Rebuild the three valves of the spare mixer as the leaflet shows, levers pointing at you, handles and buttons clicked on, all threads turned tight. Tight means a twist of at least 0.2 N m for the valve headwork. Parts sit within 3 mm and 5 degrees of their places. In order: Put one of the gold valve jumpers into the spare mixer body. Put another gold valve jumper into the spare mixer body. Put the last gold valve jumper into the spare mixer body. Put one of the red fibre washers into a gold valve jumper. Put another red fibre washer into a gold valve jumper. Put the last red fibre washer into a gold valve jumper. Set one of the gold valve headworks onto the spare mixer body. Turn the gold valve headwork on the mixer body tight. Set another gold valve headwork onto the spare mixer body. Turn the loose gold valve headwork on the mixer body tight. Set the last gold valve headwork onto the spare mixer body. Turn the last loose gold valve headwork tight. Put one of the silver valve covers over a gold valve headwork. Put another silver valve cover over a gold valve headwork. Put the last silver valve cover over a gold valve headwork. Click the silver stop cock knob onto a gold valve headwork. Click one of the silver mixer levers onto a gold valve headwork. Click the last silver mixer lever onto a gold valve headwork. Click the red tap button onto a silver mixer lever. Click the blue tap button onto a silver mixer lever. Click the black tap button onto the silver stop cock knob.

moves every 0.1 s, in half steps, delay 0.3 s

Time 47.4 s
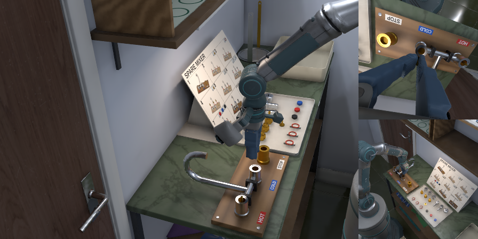C533 R542702503500600499459499409004e615580486

hold
hold
hold
hold
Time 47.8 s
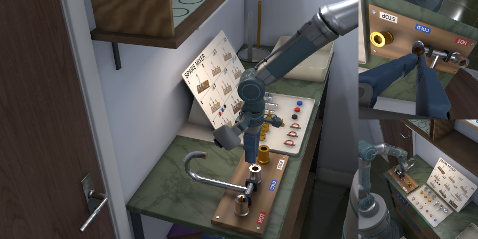C533 R541704501500600498459498409004e613580486

hold
R511502496
R517508493
R520514492
R517516493
R511516496
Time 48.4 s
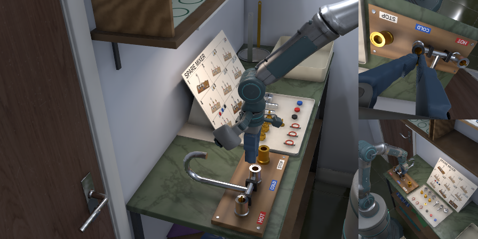C533 R541704501499600498459498409004e614580486

R505512498
R503510499
R503510499
R503510499
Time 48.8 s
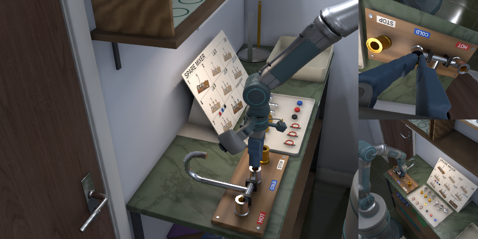C533 R544708500499600498459498409004e614580486

R503508499
hold
hold
hold
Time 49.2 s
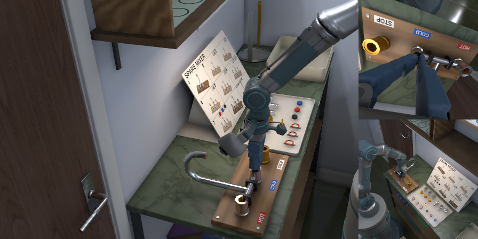C533 R544710500499600498459498409004e612581486

R502498501500500500511
hold
hold
R503498499
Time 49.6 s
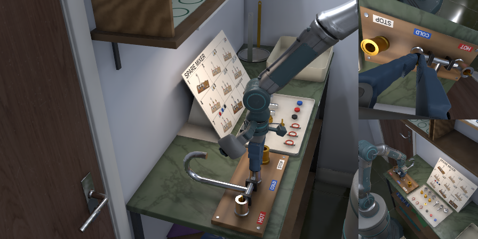C533 R544711500499600498459498409004e612581486

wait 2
R504488497
R503476499
R510460516
R519456538
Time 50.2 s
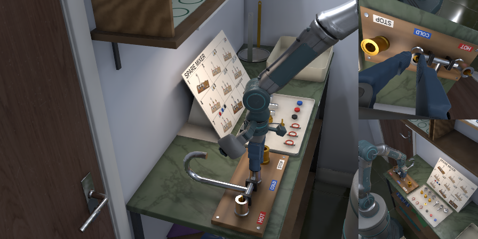C533 R544711500500600498459498409017e611581486

R534468571
R546490592
R554506607503500499500
R555512610
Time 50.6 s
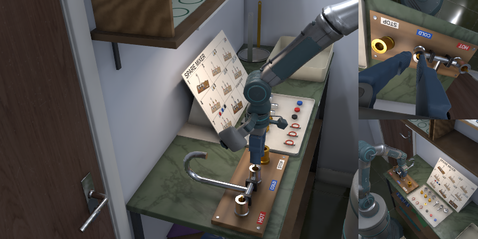C533 R546705503499600498459498409017e616579486

R555514610
R553516609
R552516611
R554516612
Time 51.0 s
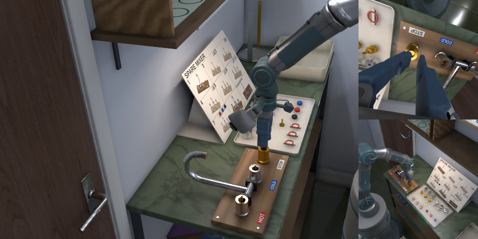C533 R555705523499600498459498409017e620579493

R555516610
R555516610
R553516609504500497500
R552516606
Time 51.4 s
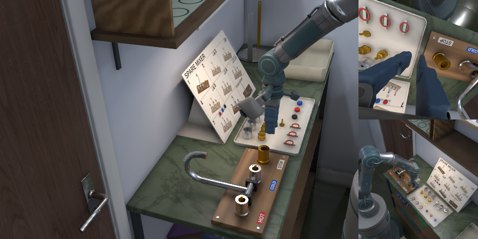C533 R565708545499600498459498409017e620581502

R545516594
R537516579504500500500
R525516553
R516514530
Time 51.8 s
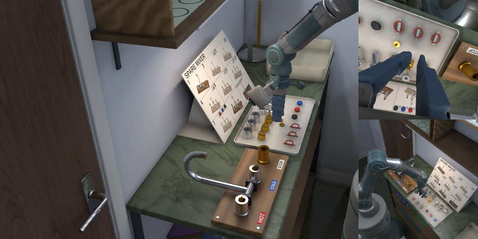C533 R575712567500600498459498409017e621584513

R507508513
hold
hold
hold
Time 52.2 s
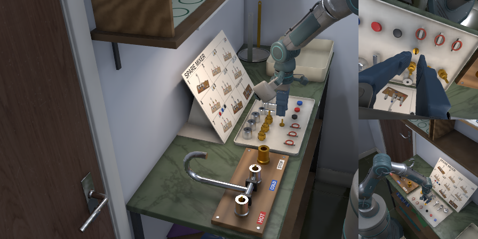C533 R581715579499600499459499409017e621587521

hold
hold
R499498497
hold
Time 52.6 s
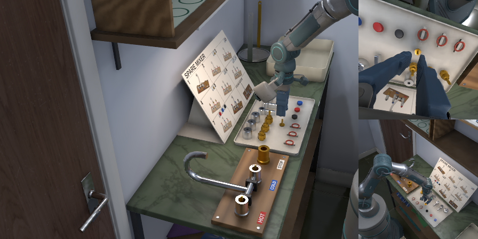C533 R581715580500600500459500409017e621588521

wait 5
R507510495
R511522492
R511526492
R504520496
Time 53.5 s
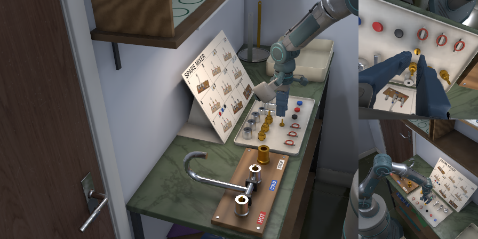C533 R581716580500600500459500409017e621588521

R503522499
R501528498
R502528501
R503520499
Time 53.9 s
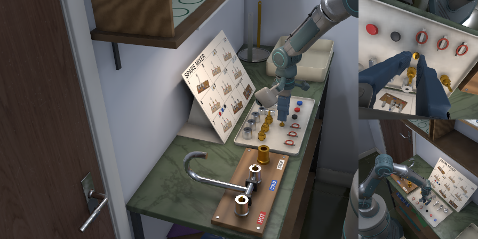C533 R582721579500600500459500409017e620589523

R502508501
hold
hold
R501498498500498500483
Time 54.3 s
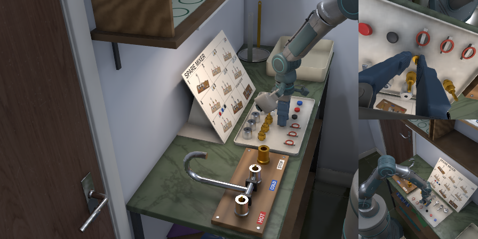C533 R582726579500600500459500409017e618591526

hold
hold
hold
hold
hold
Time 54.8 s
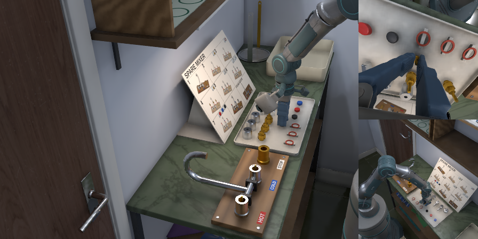C533 R582726579500600500459500409005e618591526

R499488497
R497478492
R487468473
R473462451
R459460426
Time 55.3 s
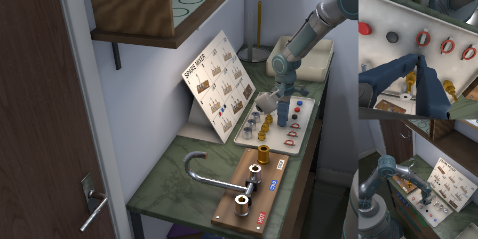C533 R582726579500600500460500409004e618591526

R453458411498500499500
R447460404
R445460403497500501500
R446462402496500503500
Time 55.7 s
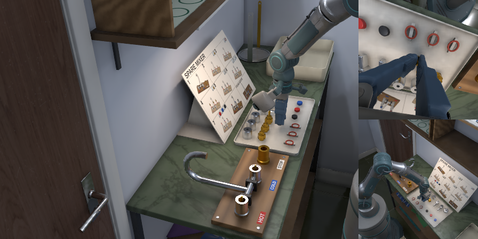C533 R577719570500600500460500409004e619587518

R446460402
R446460402
R447462404
R453470414496500500500
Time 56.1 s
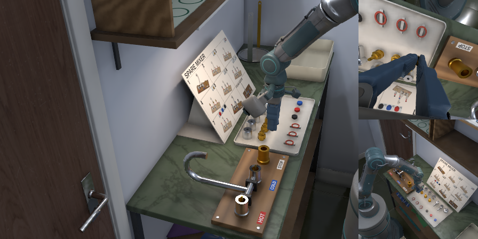C533 R566712551500600500459500409004e618582506

R460478428
R473488451
R486496470
R496500487
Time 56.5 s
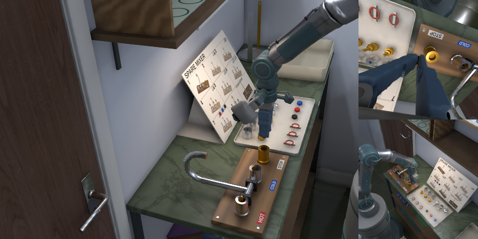C533 R556705533500600499459499409004e619580496

R500500496499500502500
hold
hold
hold
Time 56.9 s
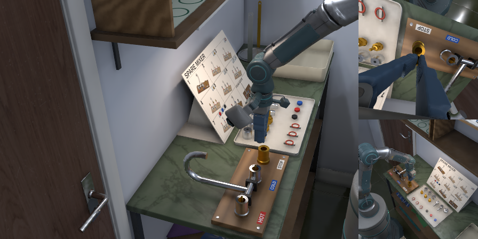C533 R552704526500600498459498409004e618580494

hold
hold
R504498500
hold
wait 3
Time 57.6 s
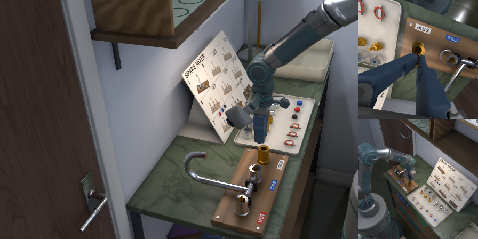C533 R552704526500600498459498409004e618580494

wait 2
R511502496
R519508494
R521514493
R517516493
R509514496
R505512498
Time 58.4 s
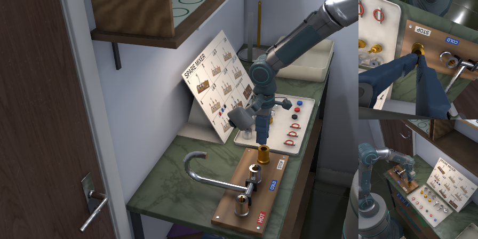C533 R554705525499600498459498409004e619579494

R503510499
R503510499
R503510499
R503508499
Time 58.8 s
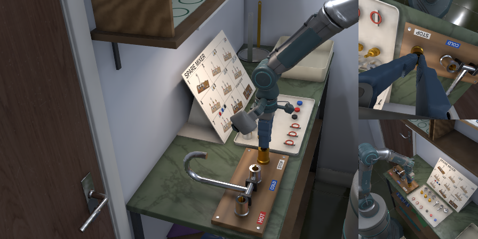C533 R555708524500600498459498409004e618580494

R503504499
hold
hold
hold
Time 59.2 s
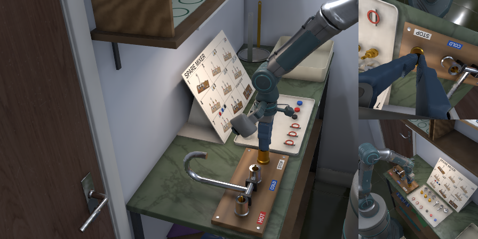C533 R555711524500600498459498409004e616580495

R503496499500500500529
hold
hold
R502498501
hold
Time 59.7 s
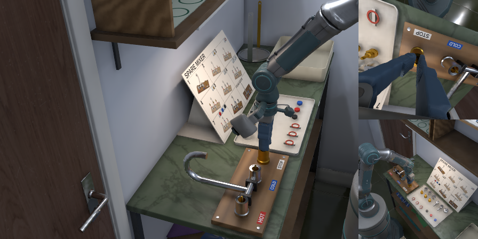C533 R555711524500600498459498409017e616580495

hold
hold
R502488496
R503476499
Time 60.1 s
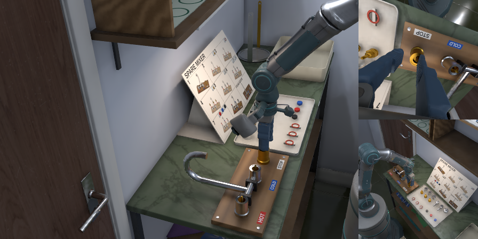C533 R555711524500600498459498409035e616581495

R513462511499500502500
R527460531496500503500
R547476557491500504500
R564498579488500505500
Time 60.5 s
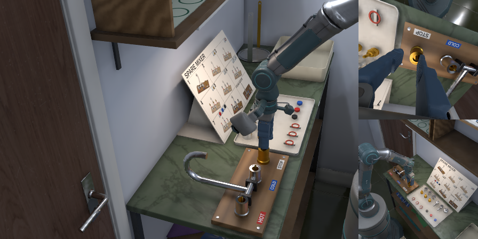C533 R555708524500600498459498409035e617580494

R571516591488502505500
R571522591489500504500
R572524589489500504500
R572524589489500504500
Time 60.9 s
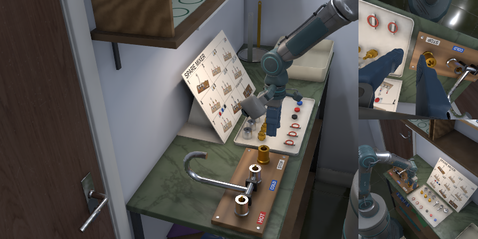C533 R565705537496600491460491409035e624579497

R572526589489500504500
R568526588489500504500
R560526577492500503500
R549522563495500502500
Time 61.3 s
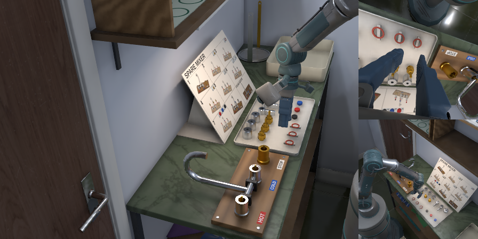C533 R578710555492598483460481410035e625581509

R534520539497500501500
R520516523
R507508508500500500500
R502502501
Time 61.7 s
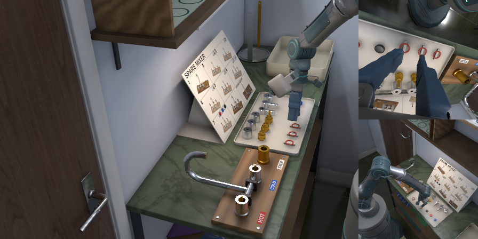C533 R590715570489597477461474412035e627586522

hold
hold
hold
hold
hold
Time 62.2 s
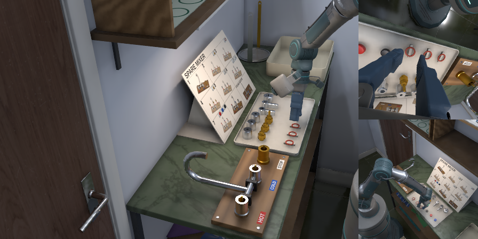C533 R591717572489596476461474412035e627588526

R499496497
hold
R499498497
hold
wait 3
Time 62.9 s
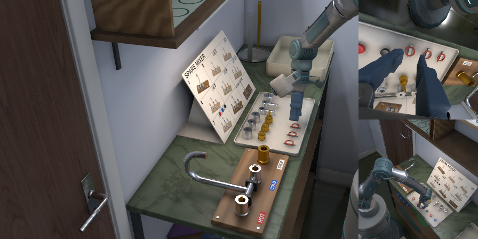C533 R591717571489597476461474412035e627588526

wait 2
R502506496
R505518494
R507528495
R506532496
R504526496
R502518496
